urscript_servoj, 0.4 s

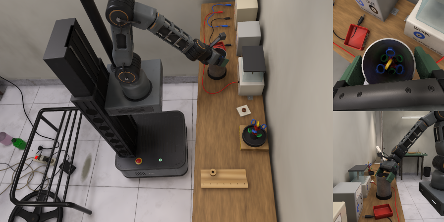R joints 2 5 134 80 26 72, 474 67 118, 55 41 -73, 59 -81 -1, 94. Torso joints 462. Base. Camera 376 -771 1028, -13 52 -84, 99 1 -15
servoj([0.0318, 0.0829, 2.3402, 1.3892, 0.4489, 1.2590])
rq_move(0)
set_torso([0.462])
set_base([0.000, 0.000, 0.0000])

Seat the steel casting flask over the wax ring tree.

servoj([0.0856, -0.0544, 2.3721, 1.1837, 0.5137, 1.4478])
